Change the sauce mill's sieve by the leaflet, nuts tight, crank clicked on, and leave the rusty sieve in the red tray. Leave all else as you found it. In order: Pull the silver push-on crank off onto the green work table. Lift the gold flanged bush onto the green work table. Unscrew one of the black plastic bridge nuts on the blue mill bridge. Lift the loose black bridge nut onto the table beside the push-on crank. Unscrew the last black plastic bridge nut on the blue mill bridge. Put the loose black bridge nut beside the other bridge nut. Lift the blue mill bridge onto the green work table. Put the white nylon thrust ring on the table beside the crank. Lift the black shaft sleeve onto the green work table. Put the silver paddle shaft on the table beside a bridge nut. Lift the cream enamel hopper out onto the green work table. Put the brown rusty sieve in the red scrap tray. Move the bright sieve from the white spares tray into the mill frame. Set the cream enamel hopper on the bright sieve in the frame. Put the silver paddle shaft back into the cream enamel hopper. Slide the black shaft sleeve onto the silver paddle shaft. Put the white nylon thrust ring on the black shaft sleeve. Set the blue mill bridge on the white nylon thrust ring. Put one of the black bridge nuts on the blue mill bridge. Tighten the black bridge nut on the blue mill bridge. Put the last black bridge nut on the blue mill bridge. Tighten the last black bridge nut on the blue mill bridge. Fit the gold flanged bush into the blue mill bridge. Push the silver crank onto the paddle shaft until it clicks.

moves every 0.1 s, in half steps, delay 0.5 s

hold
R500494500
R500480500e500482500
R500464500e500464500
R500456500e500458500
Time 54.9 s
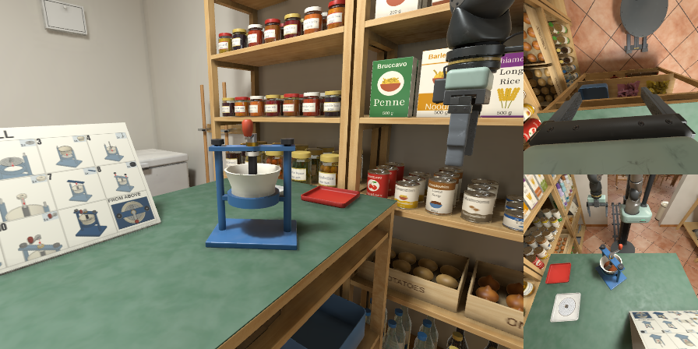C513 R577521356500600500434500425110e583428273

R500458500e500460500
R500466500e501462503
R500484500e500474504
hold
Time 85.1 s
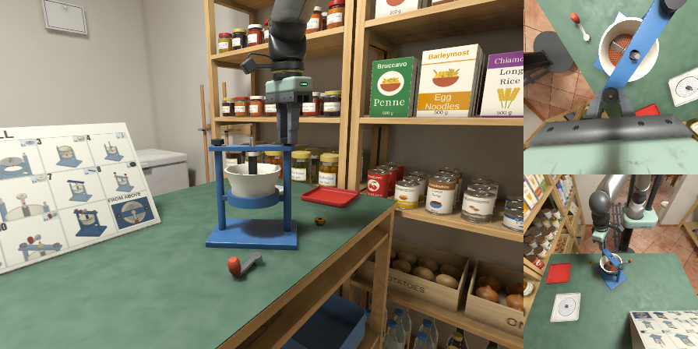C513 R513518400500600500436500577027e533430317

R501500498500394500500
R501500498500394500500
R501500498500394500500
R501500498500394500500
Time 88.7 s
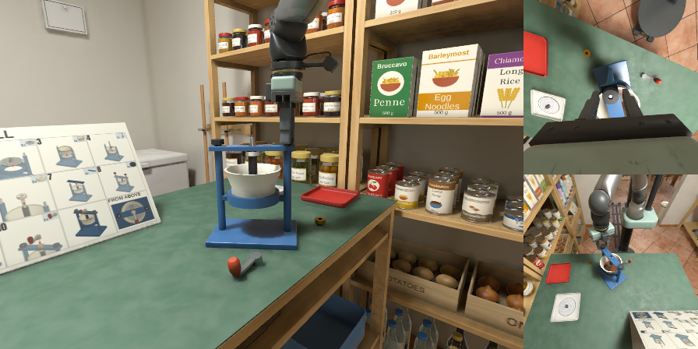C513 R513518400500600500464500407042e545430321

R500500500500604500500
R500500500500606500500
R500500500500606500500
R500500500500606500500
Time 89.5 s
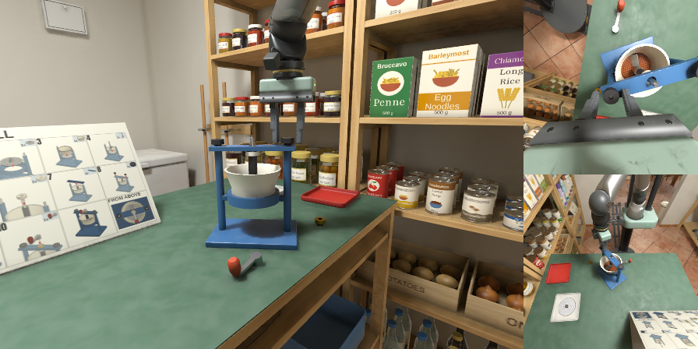C513 R513518400500600500410500543042e535430317

R500500500500606500500
R500498500500606500500
R500500500500606500500
R500500500500580500500
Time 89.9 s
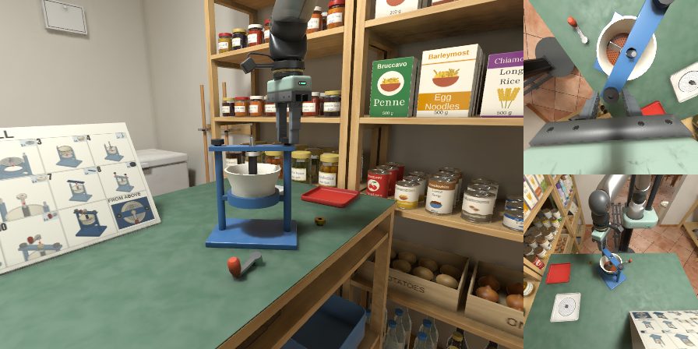C513 R513518400500600500479500598042e529430316

R500500500500536500500
R500500500
hold
R500500500500500500460
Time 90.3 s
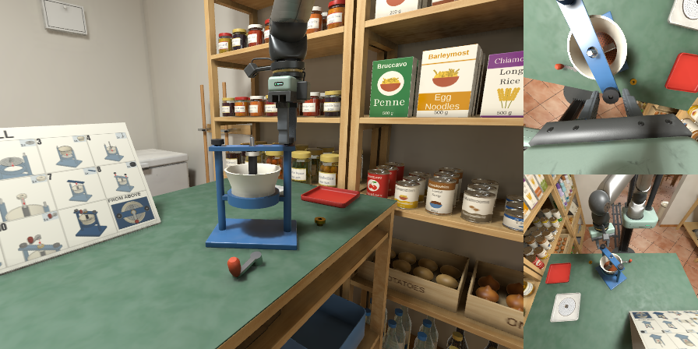C513 R512518400500600500549500587042e525431315

R500500500500500500460
R500500500500500500463
hold
R500500500500492500500
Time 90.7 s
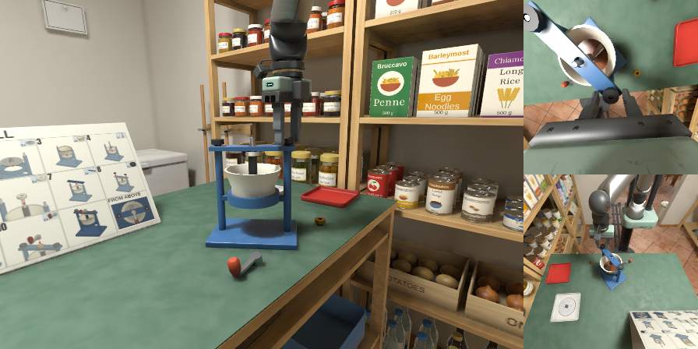C513 R512518400500600500570500571042e522432314

R500500500500454500500
R500500500500414500500
R500500500500398500500
R500500500500396500500
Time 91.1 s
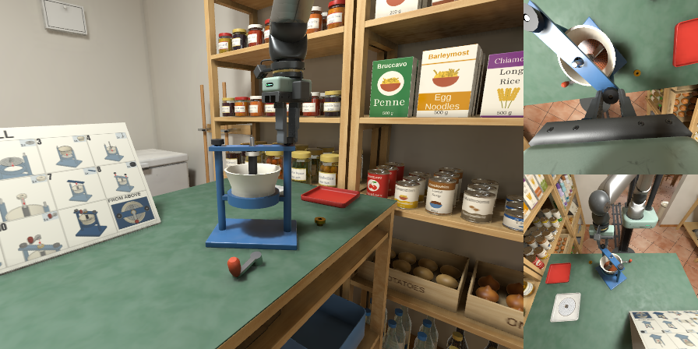C513 R512518400500600500570500571028e522432314

R500500500500394500500
R500500500500394500500
R500500500500394500500
R500500500500394500500
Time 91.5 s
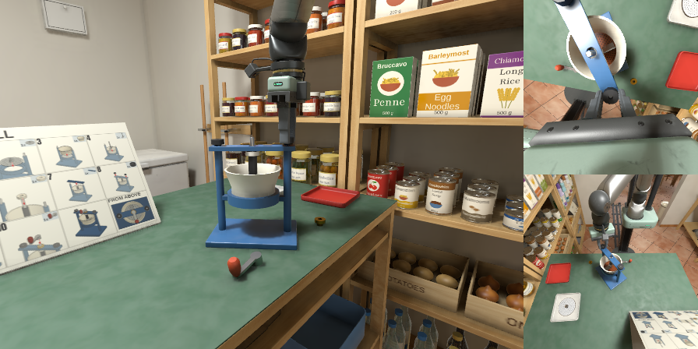C513 R513518400500600500523500597028e526431315

R500500500500394500500
R500500500500394500500
R500500500500394500500
R500500500500396500500
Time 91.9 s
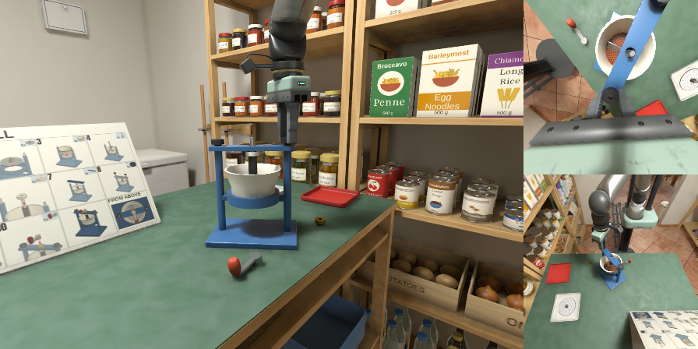C513 R513518400500600500453500588028e530430316

R501500498499396502500
R501500498499394502500
R501500498500394500500
R501500498500394500500
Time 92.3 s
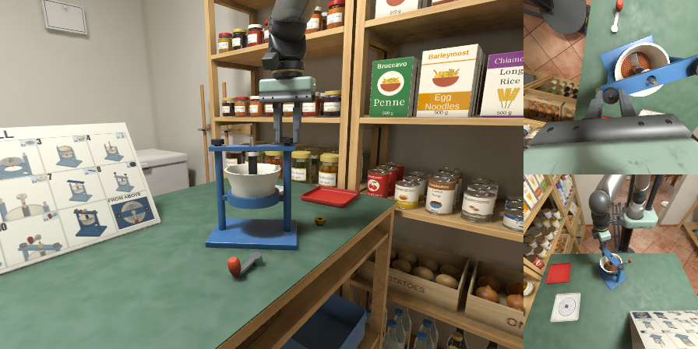C513 R512518400500600500401500516028e536429318

R501500498500394500500e529502510
R501500498500394500500
R501500498500394500500
R501500498500396500500
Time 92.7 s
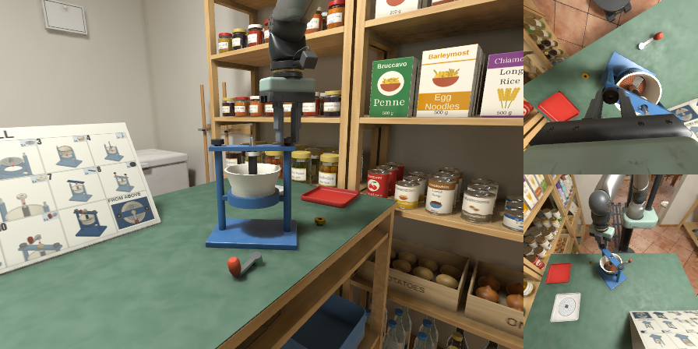C513 R512518400500600500415500447028e539429319

R500500500500396500500
R500500500500394500500
R500500500500394500500
R500500500500394500500
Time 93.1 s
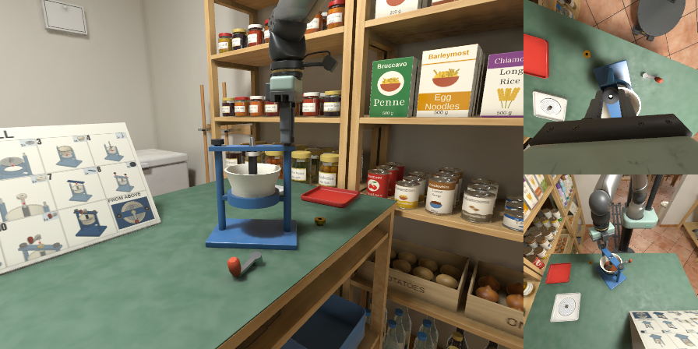C513 R512518400500600500481500402028e545430321

R500500500500394500500
R500500500500402500500
R500500500500440500500
R500500500500480500500
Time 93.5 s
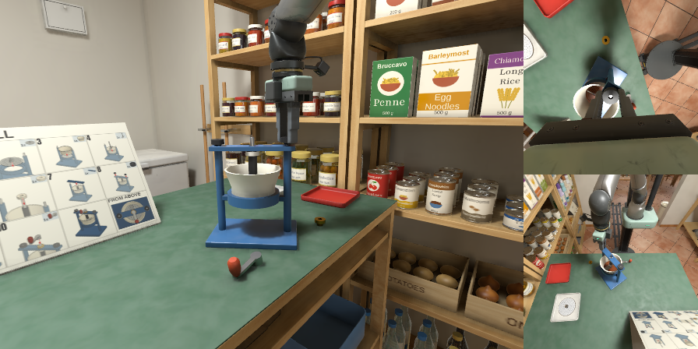C513 R512518400500600500558500419028e550430322

hold
hold
R500500500500500500514
hold
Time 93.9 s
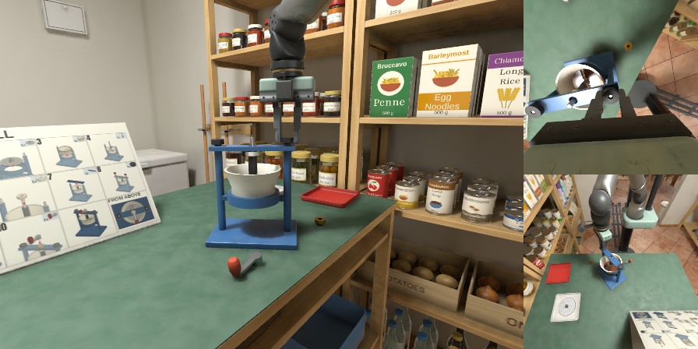C513 R512518400500600500598500482028e555432325

hold
hold
R500500500500526500500
R500500500500568500500
R500500500500596500500
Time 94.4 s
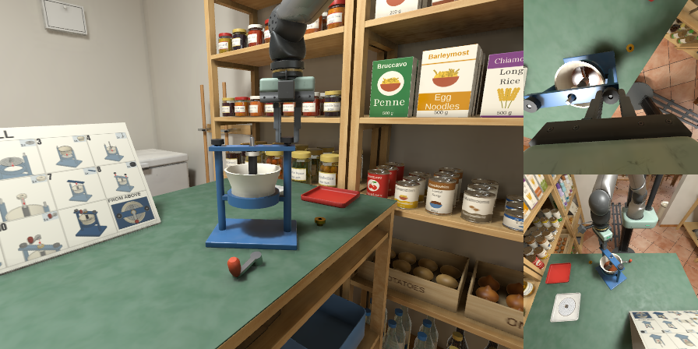C513 R512518400500600500599500484036e555432325

R500500500500604500500
R500500500500606500500
R500498500500606500500
R500500500500606500500
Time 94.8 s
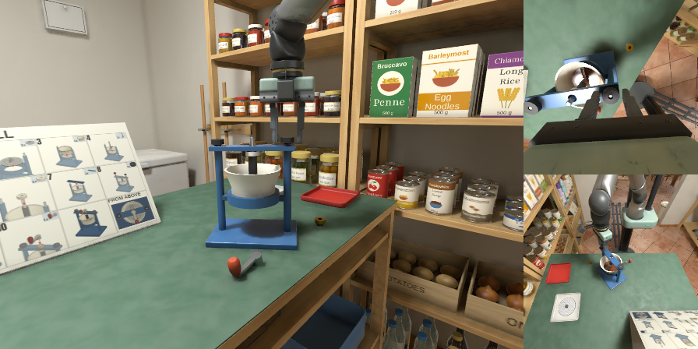C513 R512518400500600500595500468042e553431324

R500500500500606500500
R498500499498604499500
R500500500498604499500
R500500500500606500500
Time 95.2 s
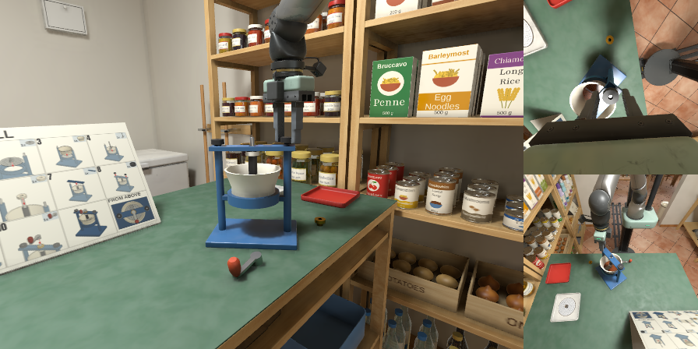C513 R513518400500600500552500415042e549430322

R500500500500606500500
R500500500500606500500e486500497
R500500500500606500500
R500500500500606500500
